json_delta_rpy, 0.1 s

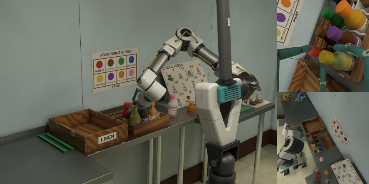R 536 79 971, 83 -24 -50, -48 14 -87, 59, tips 0 -35 199, 31 17 200, -31 18 200. Base. Camera -880 1228 1555, 74 -61 -27, -64 -77 1

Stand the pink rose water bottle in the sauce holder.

{"arm": {"position": {"x": 0.0, "y": 0.0, "z": 6.0}, "grip": 0.23, "thumb": {"thumb_x": 0.0, "thumb_y": 9.0, "thumb_z": -2.0}, "index": {"index_x": -10.0, "index_y": -6.0, "index_z": -2.0}, "middle": {"middle_x": 10.0, "middle_y": -6.0, "middle_z": -2.0}}}
